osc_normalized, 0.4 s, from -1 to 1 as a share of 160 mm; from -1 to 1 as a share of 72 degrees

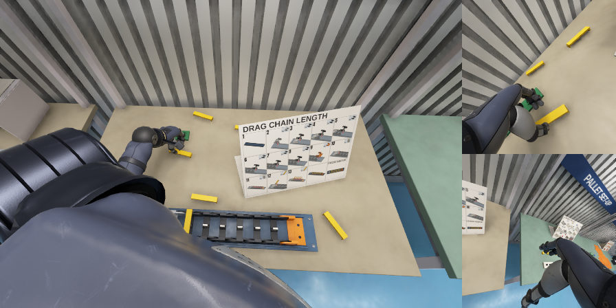R 441 -440 422, 0 0 -100, 100 0 0, 96, tips 15 -12 123, 21 106 124, 4 106 125, -13 107 122, -28 104 102. L 362 467 56, 0 0 -100, -96 -29 0, 35, tips 15 -22 124, 24 -72 125, 7 -72 125, -10 -40 66, -21 -39 59. Base. Camera 107 37 752, 43 28 -86, 55 -84 0

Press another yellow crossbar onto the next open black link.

[0.000, 0.000, 0.000, 0.000, 0.000, 0.000, -1.00, 0.000, 0.000, 0.000, 0.000, 0.000, 0.000, 0.000, 0.000, 0.000, 0.000, 0.000, 0.000, 0.000, 0.000, 0.000, -0.005, -0.001, -0.200, 0.000, 0.000, 0.000, 0.27, 0.000, 0.000, 0.000, 0.000, 0.000, 0.000, 0.000, 0.000, 0.000, 0.000, 0.000, 0.000, 0.000, 0.000, 0.000, 0.000, 0.000, 0.000]
